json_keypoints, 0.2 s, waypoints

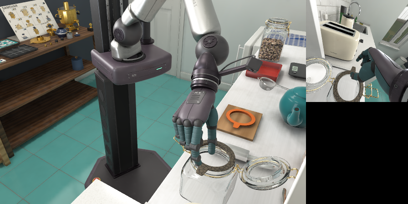R 673 -154 171, 39 -7 -92, 28 -94 19, 27, tips 15 18 124, 15 76 125, 6 43 74, -10 40 66, -21 39 60. Base. Camera 929 -455 543, -70 47 -54, 55 83 0
{"arm": {"points": [626.7, -145.7, 281.7, 666.7, -132.0, 166.9, 680.1, -176.3, 176.0], "thumb": [15.4, 17.5, 124.3], "index": [15.0, 76.1, 125.0], "middle": [6.3, 43.4, 74.4], "ring": [-9.9, 40.3, 65.9], "little": [-21.3, 39.2, 59.6]}, "base": [0.0, 0.0, 0.000]}

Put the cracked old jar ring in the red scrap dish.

{"arm": {"points": [627.2, -145.9, 277.5, 667.2, -132.1, 162.8, 680.6, -176.4, 171.8], "thumb": [15.5, 17.5, 124.3], "index": [14.9, 76.5, 124.9], "middle": [6.2, 43.4, 74.5], "ring": [-10.0, 40.3, 65.4], "little": [-20.6, 38.6, 59.7]}}
